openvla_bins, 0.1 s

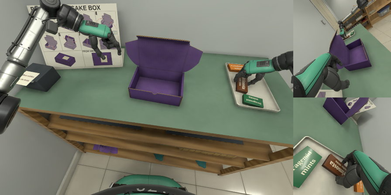R 473 -78 625, 8 47 88, -91 -33 26, 26, tips 15 18 124, 15 73 125, 7 44 70, -10 40 61, -20 39 56. L -145 -175 513, 21 58 79, -97 22 9, 34, tips 15 -13 124, 15 -80 125, 6 -44 75, -10 -40 66, -21 -39 60. Base. Head 3 47. Camera 470, 0 -61 -79

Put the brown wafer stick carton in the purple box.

128 127 127 128 128 128 29 128 128 128 128 128 128 128 128 126 128 128 127 128 128 128 128 128 128 128 128 128 91 128 128 128 128 128 128 128 128 128 128 128 128 128 128 128 128 128 128 128 128
